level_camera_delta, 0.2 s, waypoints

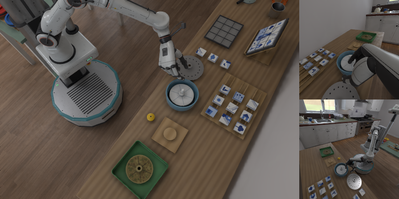R 161 966 595, 60 77 -20, -32 0 -95, 34, tips 22 28 177, 22 105 178, 9 61 106, -14 57 94, -30 55 85. Camera 1092, -3 91 41, 100 3 0

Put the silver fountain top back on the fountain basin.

R509516553499493496499t500500500i500500500m500500500r500500500l500500500
